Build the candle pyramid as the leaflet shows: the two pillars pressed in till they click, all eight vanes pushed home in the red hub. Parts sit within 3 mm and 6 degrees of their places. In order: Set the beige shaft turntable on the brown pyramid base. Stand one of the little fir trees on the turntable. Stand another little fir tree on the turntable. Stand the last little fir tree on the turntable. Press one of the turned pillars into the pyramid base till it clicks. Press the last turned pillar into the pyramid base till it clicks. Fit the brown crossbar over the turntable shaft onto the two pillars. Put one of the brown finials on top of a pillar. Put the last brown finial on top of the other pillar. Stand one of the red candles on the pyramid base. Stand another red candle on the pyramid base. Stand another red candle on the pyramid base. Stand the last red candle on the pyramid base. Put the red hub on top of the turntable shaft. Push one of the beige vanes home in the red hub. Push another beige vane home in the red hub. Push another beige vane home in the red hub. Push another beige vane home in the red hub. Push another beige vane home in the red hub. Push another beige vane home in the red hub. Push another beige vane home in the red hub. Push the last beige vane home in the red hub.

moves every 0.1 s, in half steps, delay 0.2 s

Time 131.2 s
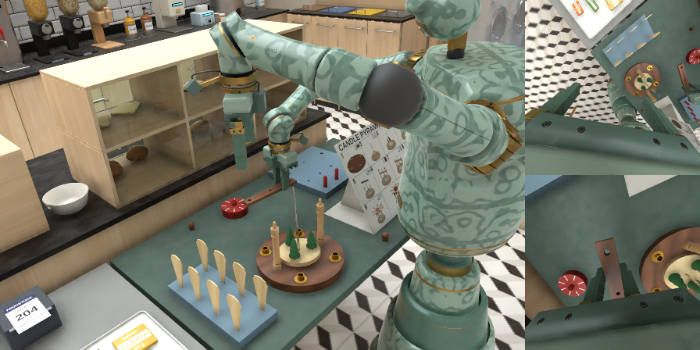C528 R503678561499600500562501421027e550608614 L485596449500600500509500600110e542556407

R519420431500502500500
R518422429500502500500
R520424425
R521428424499502498500
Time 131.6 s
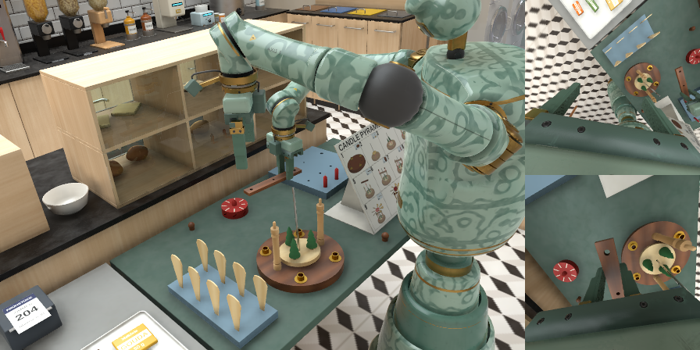C528 R507662547498600500561501421027e545600608 L485596449500600500509500600110e542556408

R523440426500502500500
R525456432500502500500
R523476446
R518496462
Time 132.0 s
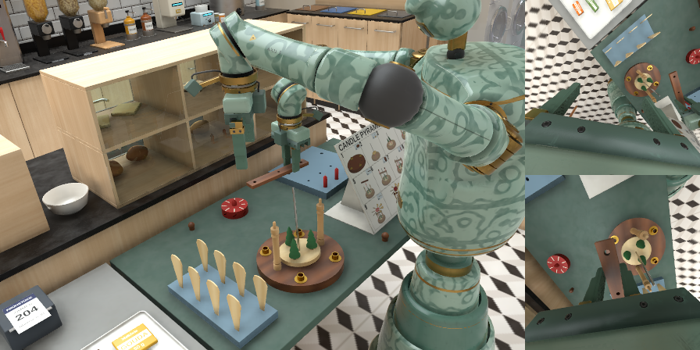C528 R511648532498600500560501420027e540592599 L485596449500600500509500600110e542556408

R511504481
hold
hold
hold
